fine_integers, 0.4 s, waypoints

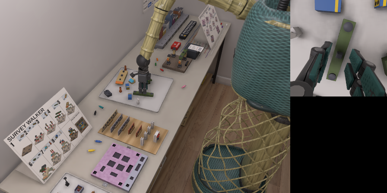R 715 -16 56, 0 0 -100, 13 -99 0, 37. Base. Camera 292 1290 1188, 23 -72 -66, -95 -30 1
71503,-1573,5648,31338,2041,30,3672,0,0,0

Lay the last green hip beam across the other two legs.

71462,-1629,2765,31330,2177,38,0,18,3,0
